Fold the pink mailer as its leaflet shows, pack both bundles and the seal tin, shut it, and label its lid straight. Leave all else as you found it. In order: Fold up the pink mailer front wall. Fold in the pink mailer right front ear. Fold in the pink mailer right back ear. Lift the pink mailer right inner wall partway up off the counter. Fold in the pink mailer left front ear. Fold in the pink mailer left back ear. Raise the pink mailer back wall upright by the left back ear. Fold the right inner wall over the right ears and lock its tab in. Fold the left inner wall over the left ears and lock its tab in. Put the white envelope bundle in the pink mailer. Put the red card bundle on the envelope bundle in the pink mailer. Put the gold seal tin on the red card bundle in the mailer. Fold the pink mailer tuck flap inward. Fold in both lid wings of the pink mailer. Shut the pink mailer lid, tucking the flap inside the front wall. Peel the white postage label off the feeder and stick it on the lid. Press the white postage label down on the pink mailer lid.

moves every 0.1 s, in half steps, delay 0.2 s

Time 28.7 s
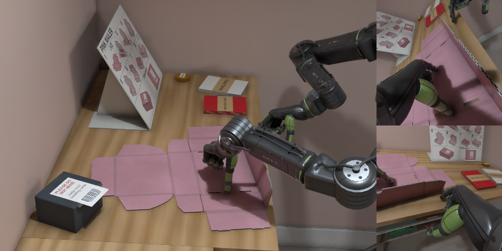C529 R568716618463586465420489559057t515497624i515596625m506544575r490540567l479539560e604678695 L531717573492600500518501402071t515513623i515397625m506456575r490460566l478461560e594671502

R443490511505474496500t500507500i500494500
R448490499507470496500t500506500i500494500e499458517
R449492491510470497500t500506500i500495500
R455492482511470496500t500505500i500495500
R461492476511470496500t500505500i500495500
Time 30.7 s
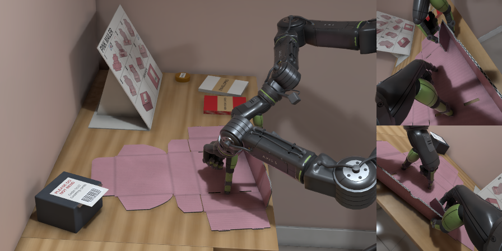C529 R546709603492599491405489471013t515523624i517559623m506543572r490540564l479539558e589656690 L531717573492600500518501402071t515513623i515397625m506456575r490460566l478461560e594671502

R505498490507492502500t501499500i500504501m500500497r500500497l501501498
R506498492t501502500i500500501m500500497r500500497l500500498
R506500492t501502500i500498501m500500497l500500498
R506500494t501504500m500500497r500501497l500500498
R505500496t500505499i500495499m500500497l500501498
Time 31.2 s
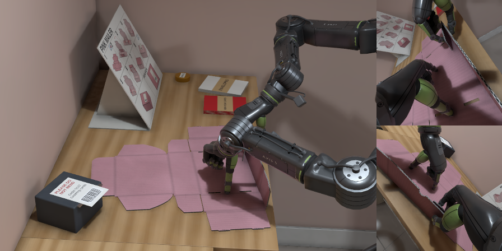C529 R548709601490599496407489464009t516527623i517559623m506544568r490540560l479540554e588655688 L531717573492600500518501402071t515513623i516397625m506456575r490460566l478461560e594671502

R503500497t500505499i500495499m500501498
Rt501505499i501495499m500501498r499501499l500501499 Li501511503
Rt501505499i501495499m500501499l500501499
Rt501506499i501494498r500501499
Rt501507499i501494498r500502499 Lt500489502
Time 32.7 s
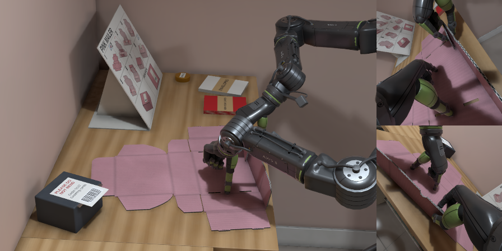C529 R549708600490599496407490464003t516531624i517553624m506545563r490543556l478542551e588655687 L531717573492600500518501402071t515513623i515398625m506456575r490460566l478461560e594671502

R490482495t500488500i499519501m500500502r500499502l500499501 Lt501491503i501511503
R493474496t500481500i499528500m500500504r500498506l501498505 Lt501491502
R493468496t499481499i499526499m500497506r500499505l500499503e495478497
R493462498t499491500i499510500m500498508r500499503l501498505e496470499 Lt501492502
R487456506501492502500t500503500i500499501m500500506r500500502l501499504 Li502511502
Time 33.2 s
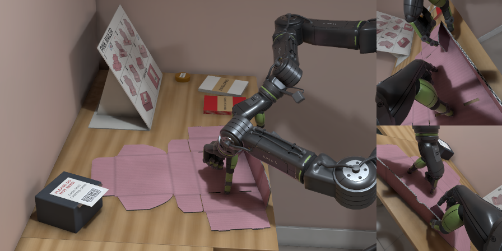C529 R546704599490599496407489464032t516513624i515577625m506545566r490541560l478540554e586653686 L531717573492600500518501402071t515513622i515398625m506456575r490460566l478461560e594671502

R478452517502484506500t500507501i500495501m500501504r500500502 Lt501492502
R465466523500478508500m500501502r500500502
R455490524499470511500t500503500r500500502l500500502 Lt500492502
R453506525498466513500m500500501r500500502
R453508525498466513500 Lt500493502i501511503
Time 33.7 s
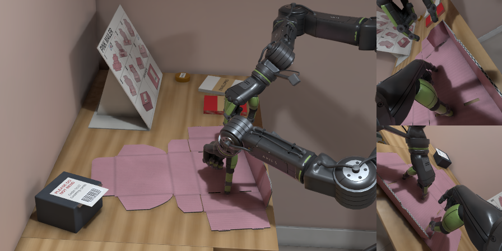C529 R539694603486599495414485452033t515514625i515579625m506544573r490541563l479539558e588646690 L531717573492600500518501402072t515514622i515398624m506456575r490460566l478461560e594671502

R453508525500468513500r500499501
R453508525500468513500r500499501 Lt500493501
R451508525500466513500 Lt500493501
R451506525500466513500
R453506523500468513500 Lt500494501
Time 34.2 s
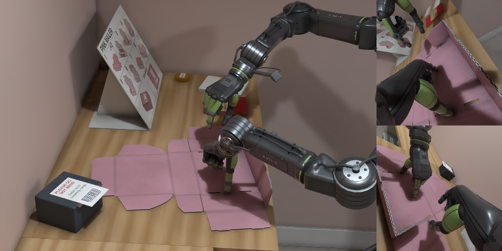C529 R526696610478597488436476427032t515515624i515579625m506543574r490540566l479539560e593646696 L531717573492600500518501402072t515514622i515398625m506456575r490460566l478461560e594671501

R455506522500468513500
R455506522500468513500
R453506523500468513500
R451508523498466513500
R451510523498464515500
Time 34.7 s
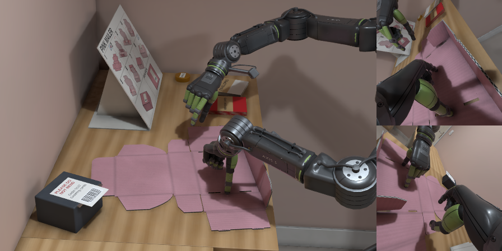C529 R513698617472594479463470412032t515515624i515579625m506543574r490540566l479539560e592651695 L531717573492600500518501402072t515514622i515398625m506456575r490460566l478461560e594671502

R458520521500468513500
R465538515499476511500 L504526493
R476552505500484508500
R491558499
R497544497
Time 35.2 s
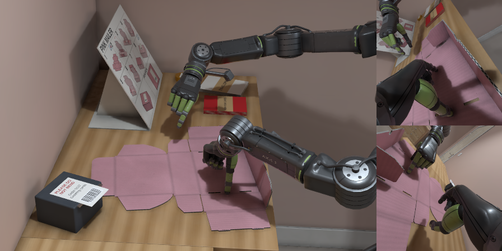C529 R502705622469590469492465407032t515515624i515579625m506543574r490540566l479539560e586662682 L531717573492600500518501402072t515514622i515398625m506456575r490460566l478461560e594671501

R499520498
hold
hold
hold
hold
hold
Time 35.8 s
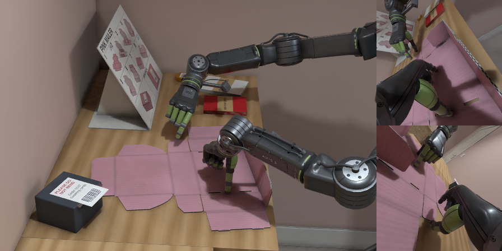C529 R501712622469590469494466406032t515515624i515579625m506543574r490540566l479539560e585667678 L531717573492600500518501402072t515514622i515397625m506456575r490460566l478461560e594671501

R502498499
hold
hold
hold
Li500511502
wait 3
R501500498
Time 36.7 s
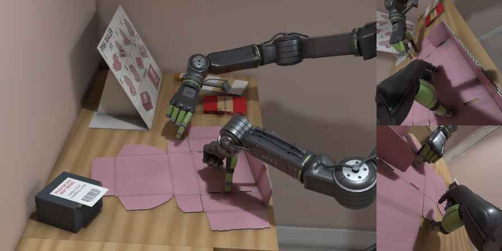C529 R501712622469590469494466406032t515515624i515579625m506543574r490540566l479539560e585666678 L531717573492600500518501402072t515514622i515397624m506456575r490460566l478461560e594671501

R501504498
R502508499
R500508500
R500508500
R501510498
R499498498t500499500 Li501511503
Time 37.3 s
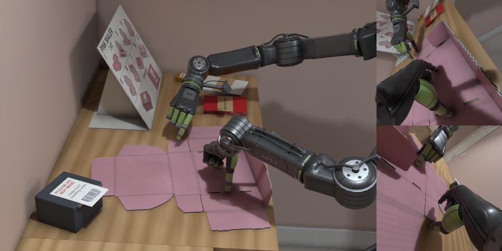C529 R501714622469590469494466406031t515515624i515579625m506543574r490540566l479539560e585667678 L531717573492600500517501402072t515514622i515397624m506456575r490460566l478461560e594671502

R499498498
hold
hold
hold
hold
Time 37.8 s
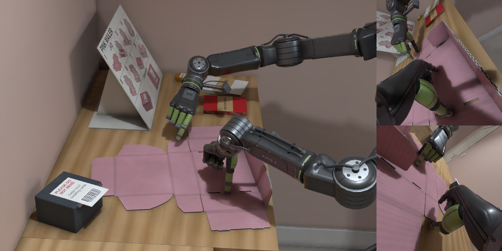C529 R501714622469590469494466406032t515515624i515579625m506543574r490540566l479539560e585667678 L531717573492600499518501402072t515513622i515398625m506456575r490460566l478461560e594671502

Li502511503
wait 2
R500498494 Li501511502
R501498489
R502500487 Li501510502
R502500487
R502498487 Li501511503
R502500487
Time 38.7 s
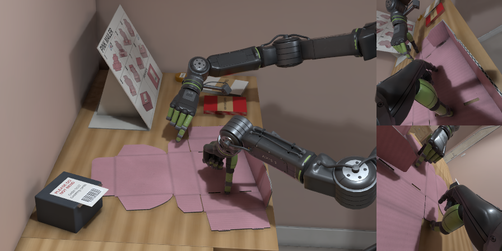C529 R502714620469590469494466406032t515514624i515579625m506543574r490540566l479539560e585668677 L531717573492600500518501402072t515513622i516397624m506456575r490460566l478461560e594671501

R503500489
R502500487
R502500487
R499500498500500500500t502503500 Lt499494501
Rt503506501
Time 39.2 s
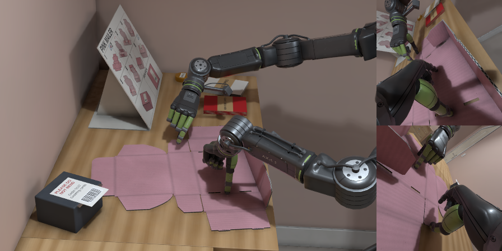C529 R502713617469590470494466406036t513511624i515579625m506543574r490540566l479539560e585668677 L531717573492600500518501402072t515513622i515398625m506456575r490460566l478461560e594671501

hold
Rt502505500
hold
Rt502505500
Rt503506500
R503502495
R501502491
R501496489t503506499
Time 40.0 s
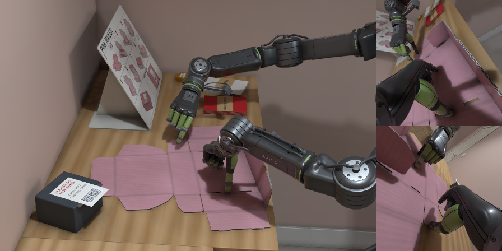C529 R502713618468590470494467406034t514513625i515579625m506543574r490540566l479539560e585668677 L531717573492600499518501402072t515513622i515397625m506456575r490460566l478461560e594671501

R503488489
R503474491t504508499
R503460491t504510499 Li500511502
R503452482
R504452474t504510500
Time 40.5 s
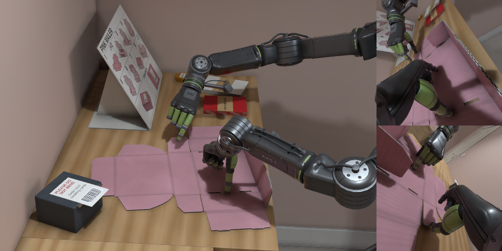C529 R502710617468590470494467406035t514511624i515579625m506543574r490540566l479539560e585667678 L531717573492600500518501402072t515514622i516398625m506456575r490460566l478461560e594671501

R503474482
R501506502
R500518519t504508499 Li501511503
R498514528
R497524530 Lt500494501
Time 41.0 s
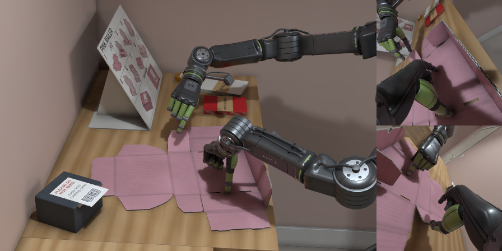C529 R502704616468590470494467406030t515516624i515579625m506543574r490540566l479539560e585664679 L531717573492600500518501402072t515514622i515397624m506456575r490460566l478461560e594671501

R496542526t499496501
R498538513t497493501
R499516502
hold
hold
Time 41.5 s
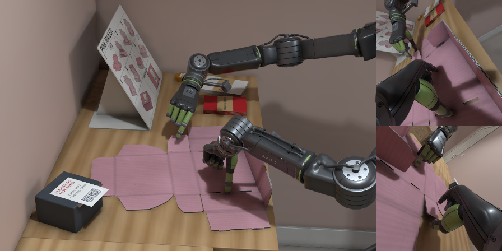C529 R501712622469590469494466406030t516517624i515579625m506543574r490540566l479539560e586668678 L531717573492600499518501402072t515513622i515397625m506456575r490460566l478461560e594671501

hold
Li502511503
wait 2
Li501511502
hold
Li501510502
hold
R501502491498500501500e498496501 Li501511503
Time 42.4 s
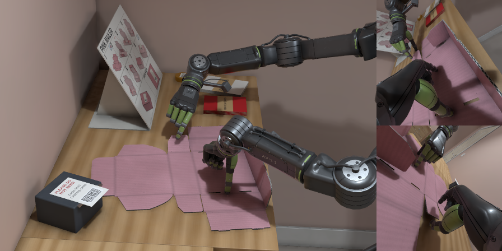C529 R501712622469590469494466406031t515515624i515579625m506543574r490540566l479539560e586668678 L531717573492600500518501402072t515513622i516397624m506456575r490460566l478461560e594671501

R502504480496500499500
R504502478
R504498478
R502482480498500501500
R502466480
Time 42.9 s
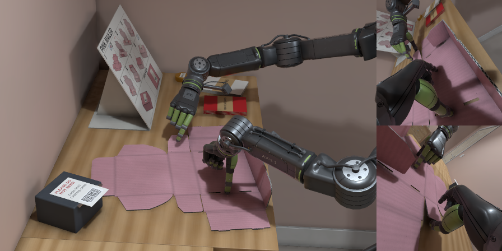C529 R502713619469589468494464407032t515515624i515579625m506543574r490540566l479539560e586668677 L531717573492600499518501402072t515513622i516397625m506456575r490460566l478461560e594671501

R504454474 Li501511502
R506452458
R506462446506500500500
R507476435515500500500
R509492433516500499500e476470470
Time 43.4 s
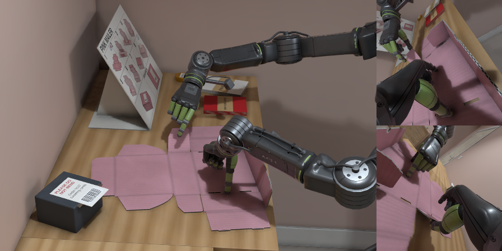C529 R503704612469589467494463407032t515514624i515579625m506543574r490540566l479539560e585665678 L531717573492600500518501402072t515513622i516397624m506456575r490460566l478461560e594671501

R509506433516500499500
R507520439514500498500
R506532446510500499500
R506542456 Li500512503
R505546469
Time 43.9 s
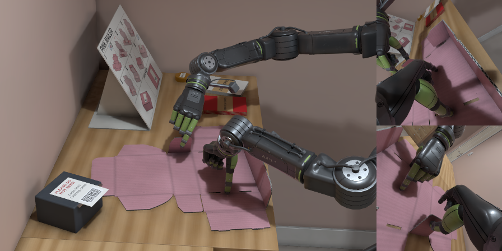C529 R504704595470593480494477403033t515514624i515579625m506543574r490540566l479539560e579659669 L531717573492600500518501402072t515513622i515397624m506456575r490460566l478461560e594671502

R503534482 Lt500495501
R500518492500500500500t501501500
R501508498
R500506500t501502500
R499486509t502503500
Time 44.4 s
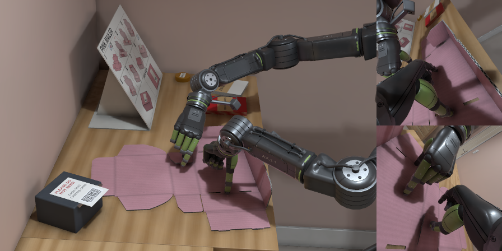C529 R505712588470594482494479402033t514513624i515579625m506543574r490540566l479539560e579663663 L531717573492600499518501402072t515513622i515397625m506456575r490460566l478461560e594671502

R498464520e500478521 Lt501495501i502511503
R495450539494500502500e505476538
R494450556492500500500 L505528494
R502452568494500500500t500499500 Li501511502
R511454576496498499500
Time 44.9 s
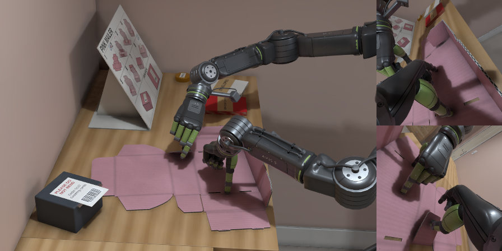C529 R505706592469593481494478403030t515516624i515579625m506543574r490540566l479539560e579659667 L531717573492600500518501402071t515513622i515398625m506456575r490460566l478461560e594671502

R521468581496498493500
R530486585496496487500
R536498583495494485500e528498550
R538504583495494483500e531502547
R539506580492494481500e529504541 Lt501494501
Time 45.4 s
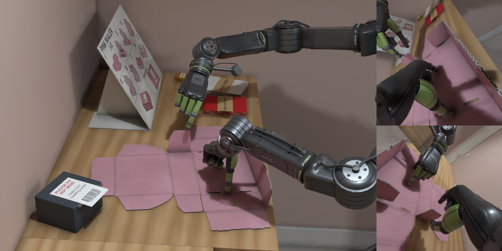C529 R509697613474593476494473404031t515515624i515579625m506543574r490540566l479539560e585658683 L531717573492600500518501402072t515514622i515398624m506456575r490460566l478461560e594671501

R540508582492494481500e528504537
R539510580494494481500e526504532
R537514574495494483500e523504527
R527528553496496487500
R515546527498498492500
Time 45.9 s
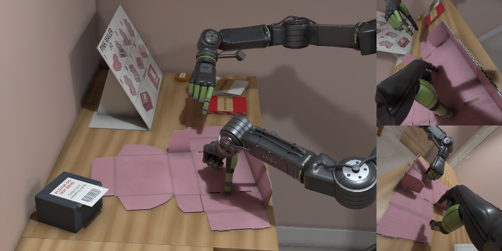C529 R521699636491594468494468405031t515515624i515579625m506543574r490540566l479539560e594658694 L531717573492600500518501402072t515514622i515398624m506456575r490460566l478461560e594671501

R506552505
R503552495
R500532494
R499510496
hold
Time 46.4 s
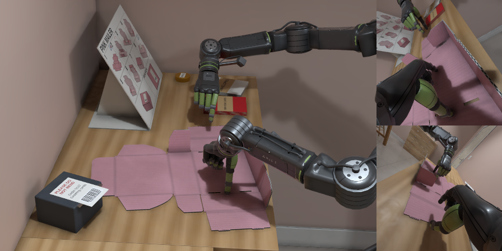C529 R525710643497594466494466406031t515515624i515579625m506543574r490540566l479539560e596664695 L531717573492600500518501402072t515514621i515398624m506456575r490460566l478461560e594671501

hold
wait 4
R500500500 Lt502494501
R502502501
R502506501
R502508501 L505526494
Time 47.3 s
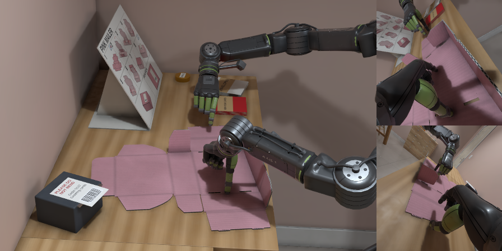C529 R525712643497594466494466406031t515515624i515579625m506543574r490540566l479539560e596664695 L531717573492600500518501402072t515514621i515398624m506456575r490460566l478461560e594671501

R500508500
R499508498
R499510498
R499498498t499499500
R501498498
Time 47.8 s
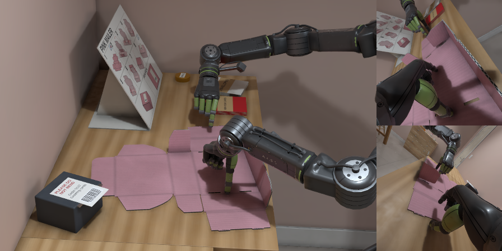C529 R526714644497594466494466406031t516515624i515579625m506543574r490540566l479539560e596665695 L531717573492600500517501402072t515514621i515398624m506456575r490460566l478461560e594671501

hold
hold
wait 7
R502498493
R502498487
R502500487
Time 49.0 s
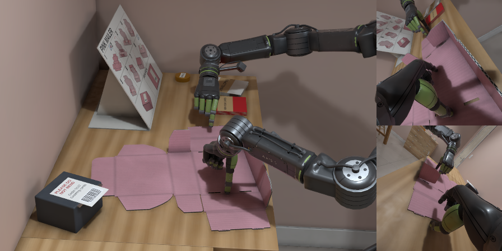C529 R526714644497594466494466406032t515515624i515579625m506543574r490540566l479539560e596665695 L531717573492600500517501402072t515514621i515398624m506456575r490460566l478461560e594671501

R500500487
R500500487
R502500485
R502500487
R502498487
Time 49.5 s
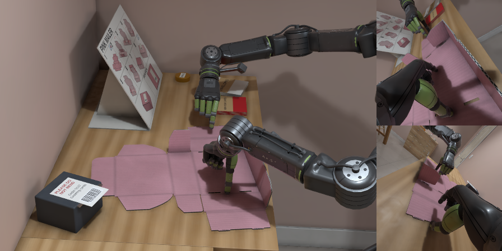C529 R526714641497594466494466406032t515514624i515579625m506543574r490540566l479539560e596665695 L531717573492600500517501402072t515514621i515398624m506456575r490460566l478461560e594671501

R502500487t501501500
R502502487
R500500500t502504501
hold
Rt502505500
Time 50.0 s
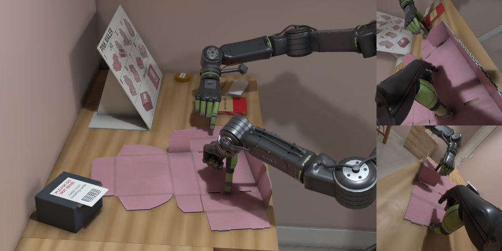C529 R526713638497594467494466406036t514510624i515579625m506543574r490540566l479539560e596665695 L531717573492600500517501402072t515514621i515398624m506456575r490460566l478461560e594671501

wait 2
Rt502504500
R501502496t502505500
R501502491
R501498491
R501492491 Lt502495501
R501480491t502507500 Lt502495501
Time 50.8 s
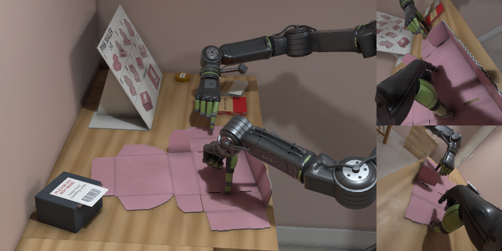C529 R526713639497594467494466406034t515513625i515579625m506543574r490540566l479539560e596666695 L531717573492600500517501402072t516514621i515398624m506456575r490460566l478461560e594671501

R501464491t503508499
R502456487
R504452478t503509499
R505456467t503510499
R506462458t503512499
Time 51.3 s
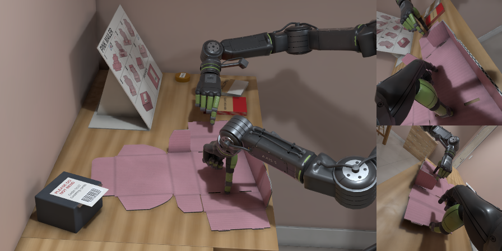C529 R526707638497594467494466406035t514511624i515579625m506543574r490540566l479539560e596663696 L531717573492600500517501402071t516513621i515398625m506456575r490460566l478461560e594671501

R504482474498500499500t504513499
R500510508t504514499
R496526535e506504505
R495526545t504511499
R496530541t502504500
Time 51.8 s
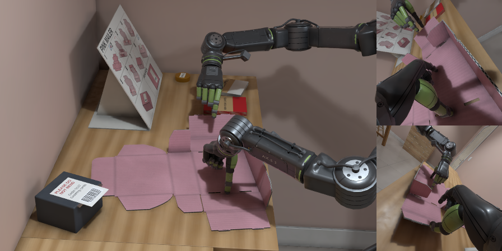C529 R527701634497594467494466406032t515514624i515579625m506543574r490540566l479539560e596661696 L531717573492600500517501402071t516513621i515398625m506456575r490460566l478461560e594671502

R497548530t498494501
R496546516t497491501
R499524504
R500502500
hold
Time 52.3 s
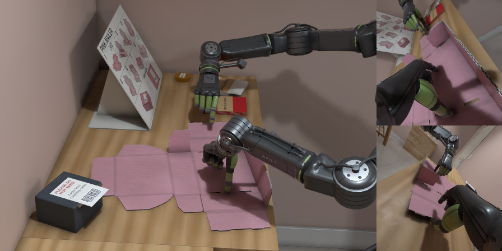C529 R526712643498594466494465406028t516518624i515579625m506543574r490540566l479539560e597665695 L531717573492600500517501402071t516513621i515398625m506456575r490460566l478461560e594671501

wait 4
Li500510502
hold
R502500493
R503504482498500501500
R502504479
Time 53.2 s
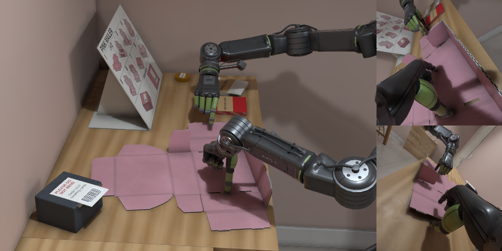C529 R526712644498594466494466406032t515515624i515579625m506543574r490540566l479539560e597665695 L531717573492600500517501402071t516513621i515398624m506456575r490460566l478461560e594671502

R501500477498500499500
R502490479
R502474480496500501500
R503464482
R504464478496500501500 Li501510503
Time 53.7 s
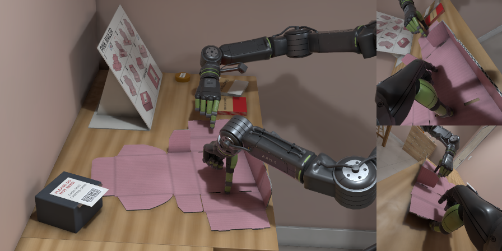C529 R526712638498593464494464407033t515514624i515579625m506543574r490540566l479539560e596666694 L531717573492600500517501401071t516513621i515398624m506456575r490460566l478461560e594671502

R503468470496500499500e499486502
R505472463496500499500
R507466454496500499500
R508454443t500502500 Lt502495501i501509502
R507444433500500500500
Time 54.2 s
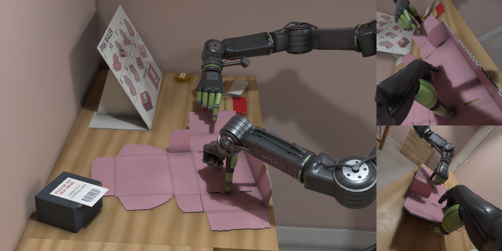C529 R527703631497592460494460409034t515513624i515579625m506543574r490540566l479539560e596663696 L531717573492600500517501402071t516513621i515399625m506456575r490460566l478461560e594671502

R509444426504500501500t501504500 Li501508502
R510454422506500500500t501505500e478474482
R509464420506500500500e473476475
R509476426508500500500t501504500e475480472
R507484435512500498500t501504500e474478468
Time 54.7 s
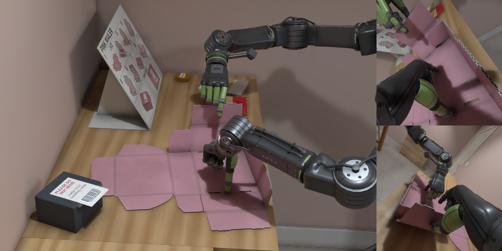C529 R529689612497593463494463407033t515513624i515579625m506543574r490540566l479539560e592658692 L531717573492600500517501402071t516513622i515399625m506456575r490460566l478461560e594671502

R506484450515502500500e477472473 Li501508502
R503476463516500499500
R502462479516500499500 Li501507501
R500446487516500499500
R500452494515500500500t500501500
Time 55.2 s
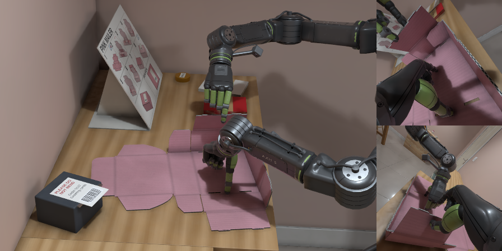C529 R531684598499597475494475403030t515516624i515579625m506543574r490540566l479539560e585651684 L531717573492600500517501402071t516513622i515398625m506456575r490460566l478461560e594671502

R501476498t500499500 Li501508502
Rt500498500 Li501509502
Li501510503
Rt500498500 Li501511503
hold
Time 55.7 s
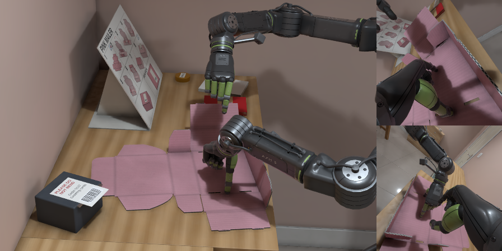C529 R531676598499599483493483402030t515516624i515579625m506543574r490540566l479539560e583644681 L531717573492600499517501402071t516513622i515398624m506456575r490460566l478461560e594671502

Lt503496501
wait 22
Li500510502
hold
hold
hold
hold
Rt500499500i500501500 L504524493t502493503
R501498502t500487500i500513500 L506510492t500487504i500509502
R501500502502502499500t500479500i500521500 L505488490t499481504i500512503m500500498r500500498l501499499
R504510493508512498500t500479499i500520499 L508450477t500476503i501519503m500500497r500500497l501500497
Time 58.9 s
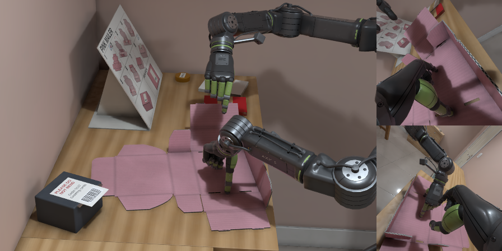C529 R531676598499598483493483402033t515514624i515580625m506543574r490540566l479539560e583644681 L531717573492600500517501401070t516513622i515399625m506456575r490460566l478461560e594671502

R509522483512524498500t500485498i501513497 L510418465500494500500t500473500i501523501m500500497r500500497l501500497
R514528477514528498500 L519422461502482501500i501517500m500500497r500500497l501500497
R512530478514528498500t500496499e495480489 L523446466504472501500t500515498i500485497m500500502r500500502l500500502
R507518483510516499500 L516476478504480501500i499479498m500500502r500500502l500500502
R503506495 Lm500500503
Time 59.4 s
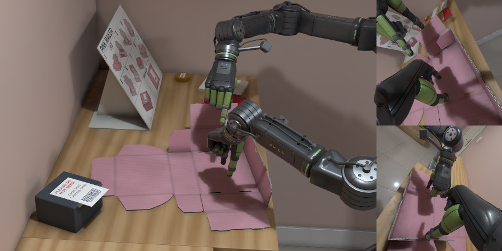C529 R532682595499600492476492403068t515489623i515601625m506543574r490540566l479539560e583642681 L533702565493600499527501404024t515480625i516425628m506456571r490460563l479461556e596666494

Lr500500501l500500502
Lt500502500l500500501
hold
hold
hold
